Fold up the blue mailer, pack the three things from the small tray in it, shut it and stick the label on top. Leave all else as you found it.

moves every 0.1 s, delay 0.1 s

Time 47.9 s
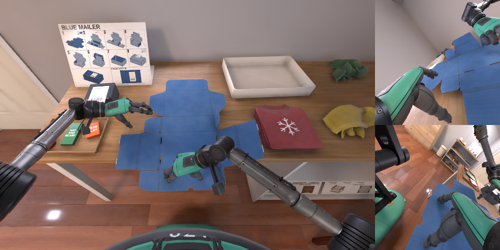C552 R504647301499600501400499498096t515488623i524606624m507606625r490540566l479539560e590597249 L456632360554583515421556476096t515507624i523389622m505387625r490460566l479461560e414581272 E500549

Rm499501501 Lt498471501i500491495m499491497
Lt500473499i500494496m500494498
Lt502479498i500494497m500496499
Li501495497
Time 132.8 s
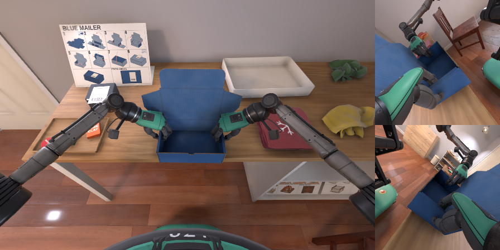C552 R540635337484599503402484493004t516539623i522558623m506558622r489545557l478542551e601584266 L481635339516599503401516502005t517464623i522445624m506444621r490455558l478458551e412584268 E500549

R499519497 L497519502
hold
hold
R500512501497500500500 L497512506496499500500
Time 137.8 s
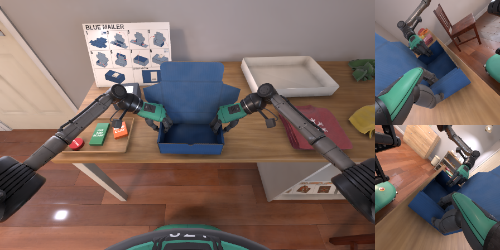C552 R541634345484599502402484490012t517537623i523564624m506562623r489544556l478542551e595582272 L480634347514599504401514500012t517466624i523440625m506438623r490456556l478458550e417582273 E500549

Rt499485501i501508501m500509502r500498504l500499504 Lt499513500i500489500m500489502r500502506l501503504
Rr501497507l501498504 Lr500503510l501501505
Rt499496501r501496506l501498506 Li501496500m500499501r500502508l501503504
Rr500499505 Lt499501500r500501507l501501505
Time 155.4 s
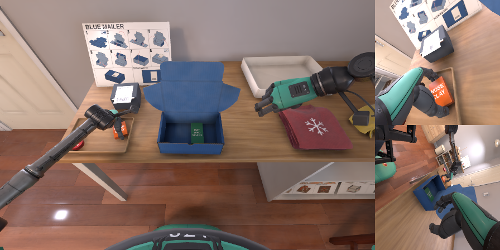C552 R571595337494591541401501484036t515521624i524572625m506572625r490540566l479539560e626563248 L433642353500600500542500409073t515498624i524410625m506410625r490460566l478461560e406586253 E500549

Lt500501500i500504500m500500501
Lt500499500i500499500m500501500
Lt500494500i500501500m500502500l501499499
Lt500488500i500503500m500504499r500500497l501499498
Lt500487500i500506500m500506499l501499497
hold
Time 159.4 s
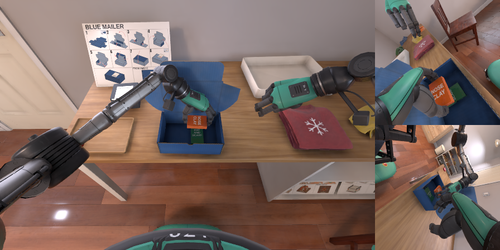C552 R571595337494591541401501484036t515521624i524572625m506572625r490540566l479539560e625563248 L517625347500600499400500503070t515496624i524411625m506411625r490457556l478458551e439578286 E500549

L498531499
L500523499
L500516500
L499508500
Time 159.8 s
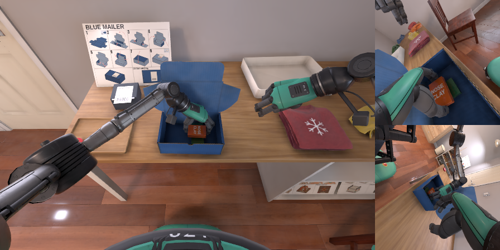C552 R571595337494591541401501484036t515521624i524572625m506572625r490540566l479539560e626563248 L517637347500600499400500503070t515496624i524411625m506411625r490457556l478458551e442580285 E500549

hold
hold
L500500500
Lt500491500i500505500m500505499
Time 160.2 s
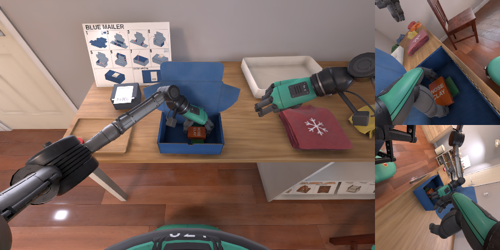C552 R571595337494591541401501484036t515521624i524572625m506572625r490540566l479539560e626563248 L517638347500600500400500503071t515497624i524411625m506411625r490457556l478458551e442581284 E500549

Lt500497500i500502500m500502500
Lt500501500i500499500m500499500
Lt500501500i500498500m500498500
Lt500501500i500498500m500498500
Lt500502500i500497500m500497500
Lt500505500i500494500m500495500r500501501l500501501
L500500500i500494500m500494500r500501502l501502505
Lm500496500r500502506l500501503
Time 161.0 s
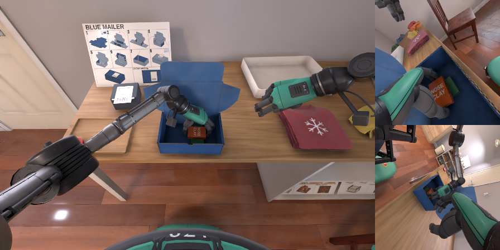C552 R571595337494591541401501484036t515521624i524572625m506572625r490540566l479539560e626563248 L517638347500600500400500503083t515503624i524404625m507405625r490457557l478459552e442581284 E500549

Lr500501504l501502505
Lr500502507l500500503
hold
Lr500501504l500500502
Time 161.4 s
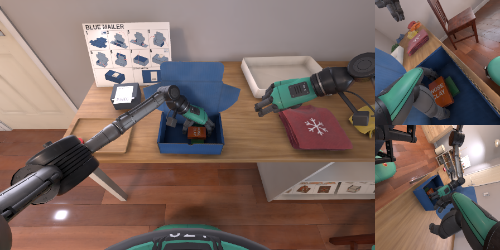C552 R571595337494591541401501484036t515521624i524572625m506572625r490540566l479539560e626563248 L517638347500600500400500503086t515504624i524403625m507403625r490460564l478460557e442581284 E500549

hold
Lr500500501l501501502
L500496500t500496500i500504500m500503500l501501502
L500479500t500490500i500509500m500509500
L499461500t500487500i500513500m500512500
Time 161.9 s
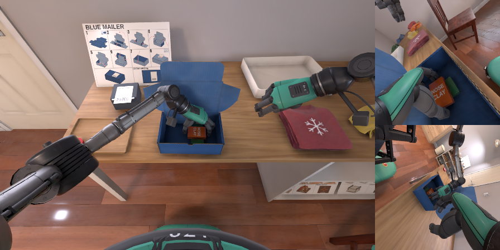C552 R571595337494591541401501484036t515521624i524572625m506572625r490540566l479539560e626563248 L517635347500600500400500503078t515500624i524407625m507406625r490460566l479461560e441580285 E500549

L496452500t500495500i500503500m500502500
L491452499t500484499i499508500m500507499r500500498l500500498
L473463497500500500500t500497500i500503500m500503500r499500500l500499500
L454476495t500488500i499508500m500508500r500500499l500500499e461494492
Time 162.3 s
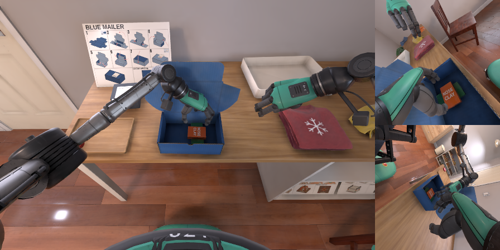C552 R571595337494591541401501484036t515521624i524572625m506572625r490540566l479539560e625563248 L511616346500600501400500503055t515486624i523417625m507415625r490460565l479461559e433576286 E500549

L440489493t500504500i501500500m500501500r500500501l500500501
L435495493i500499500
L435499492m500498500
L436499493t500503500
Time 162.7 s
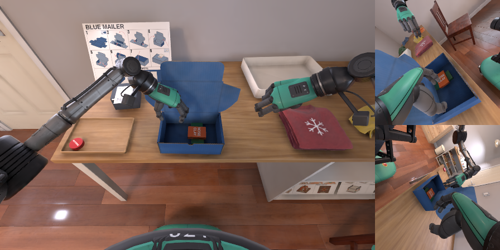C552 R571595337494591541401501484036t515521624i524572625m506572625r490540566l479539560e626563248 L485612343501600501400501503057t515489624i524417625m507417625r490460566l479461559e415575278 E500549

L435500493
L435501492499498501500
L436503492499495501500
L437505493499491500500
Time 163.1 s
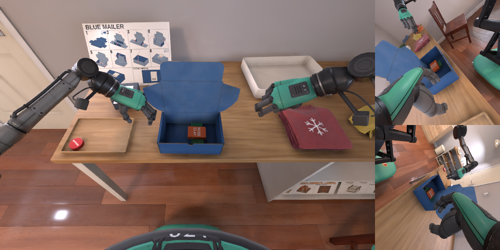C552 R571595337494591541401501484036t515521624i524572625m506572625r490540566l479539560e626563248 L457613340500600500400500499059t515490624i524417625m507416625r490460566l479461559e400571266 E500549

L438508493500488500500
L439509493500487501500e474484471
L439509493500486501500
L439509493500486500500
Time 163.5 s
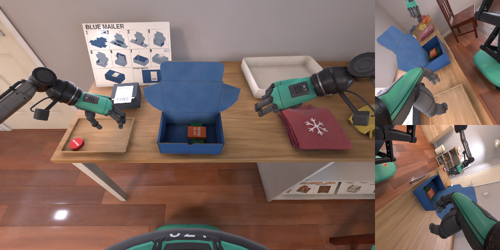C552 R571595337494591541401501484036t515521624i524572625m506572625r490540566l479539560e626563248 L430616337500600500402500480059t515490624i524417625m507416625r490460566l479461559e389565254 E500549

L439510492499486500500
L439510492499486501500
L439509493500486501500
L443508494500486501500
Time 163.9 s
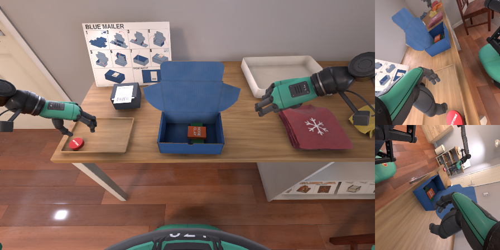C552 R571595337494591541401501484036t515521624i524572625m506572625r490540566l479539560e626563248 L404621334501600500409501459059t515490624i524417625m507416625r490460566l479461559e384559245 E500549

L464505496500491500500
L488502498
L499500500500500501500
hold
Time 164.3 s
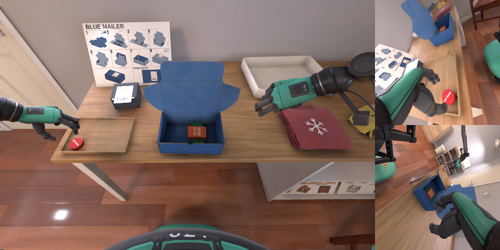C552 R571595337494591541401501484036t515521624i524572625m506572625r490540566l479539560e626563248 L394622333501600500412501452059t515490624i524417625m507416625r490460566l479461559e383558244 E500549

L501502500
L500518501
L498533503
L499535503500501501500
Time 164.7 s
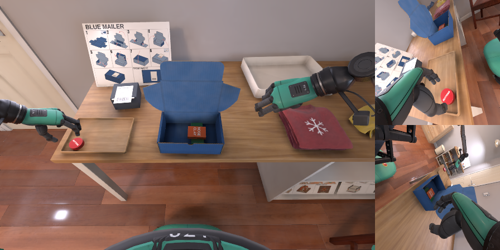C552 R571595337494591541401501484036t515521624i524572625m506572625r490540566l479539560e626563248 L394629334500600500412500452059t515490624i524417625m507416625r490460566l479461559e385562246 E500549

L499529502
L500523501
L500519500
L500510500
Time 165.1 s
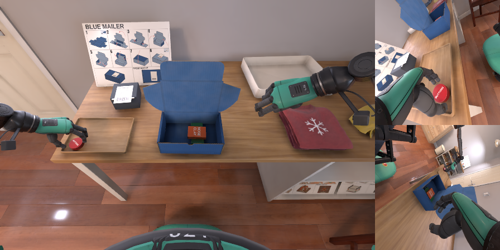C552 R571595337494591541401501484036t515521624i524572625m506572625r490540566l479539560e626563248 L394640334500600500412499453059t515490624i524417625m507416625r490460566l479461559e389568248 E500549

hold
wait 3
Lt500496500i500503500m500503500
Lt500494500i500505500m500505500
Li500505500
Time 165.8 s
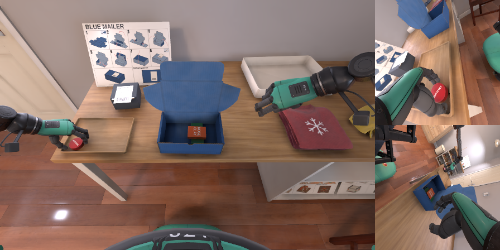C552 R571595337494591541401501484036t515521624i524572625m506572625r490540566l479539560e626563248 L394641334499600500412499453054t515487624i524419625m507418625r490460566l479461559e389568249 E500549

Lt500495500i500505500m500505500
Lt500496500i500505500m500505500
Lt500501500i500505500m499500500
Li500505500m500499500
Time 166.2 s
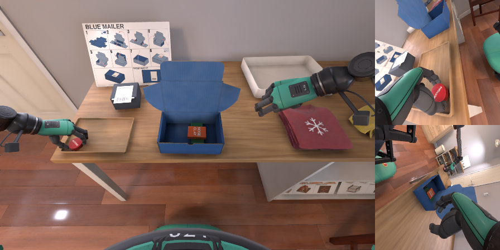C552 R571595337494591541401501484036t515521624i524572625m506572625r490540566l479539560e626563248 L394641334499600500412499453047t515485624i524425625m506422625r490460566l479461559e389568249 E500549

Lt500497500i500501500m500501500
Lt500491499i500501499m500504499r500500499l500500499
Lt501486499i500502500m500506499r500500497l501500497
Li499504500m500506499
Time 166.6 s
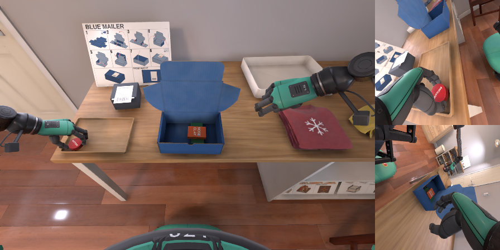C552 R571595337494591541401501484036t515521624i524572625m506572625r490540566l479539560e626563248 L394641334499600500412499453045t515484624i524425625m506422625r490460565l479461558e389568249 E500549

Li499506500m500507499r500500497
Li499507499r500500497l501500498
Ll500500498
Lt501488498r500500497l500500498
L500497500i500505499r500500497l500500498
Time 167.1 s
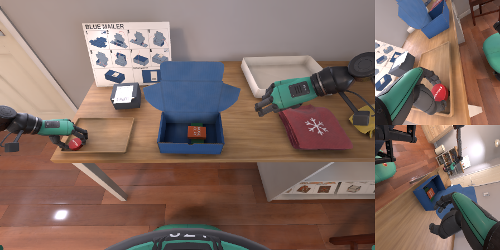C552 R571595337494591541401501484036t515521624i524572625m506572625r490540566l479539560e626563248 L394641334499600500412499453045t515484625i524426626m506423625r490460561l479461555e389568249 E500549

L500482500e493488496
L502465500r500499498l500499498
L509456501500499500500
L520457501
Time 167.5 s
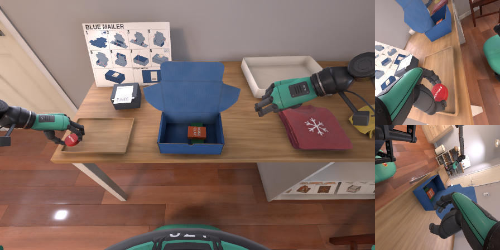C552 R571595337494591541401501484036t515521624i524572625m506572625r490540566l479539560e626563248 L396629335499600500412499452044t515483624i524426625m506422625r491460558l479460553e385562246 E500549

L537465504500498500500r499499499l500499499
L553475506500497500500
L562482507500497499500
L563485507500497499500r500499499l500499499
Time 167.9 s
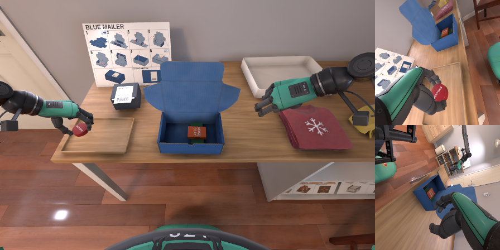C552 R571595337494591541401501484036t515521624i524572625m506572625r490540566l479539560e626563248 L416617337499600500414499449044t515483624i524426625m506422625r490459557l478459552e384558245 E500549

L563488507500497499500
L564490507500497499500e510512516
L564493507501496499500r500498499
L563497506501495499500
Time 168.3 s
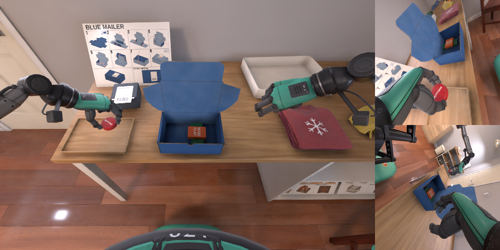C552 R571595337495591541401501484036t515521624i524572625m506572625r490540566l479539560e626563248 L443613340499600500416499445044t515483624i524426625m506422625r490458556l478458551e388564252 E500549

L563500506500495499500
L563500506500495500500
L562501506500494500500
L562502506501494499500
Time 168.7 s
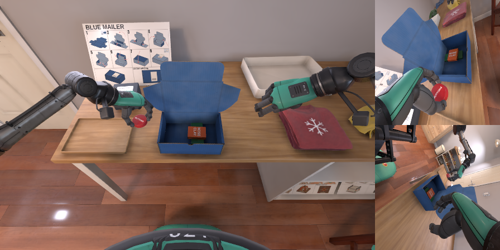C552 R571595337495591541401501484036t515521624i524572625m506572625r490540566l479539560e626563248 L470613342499600499421499439044t515483624i524426625m506422625r490457556l478458551e399573263 E500549

L561504506501495499500
L557508505500495500500
L542521505500496500500
L525534504501498500500
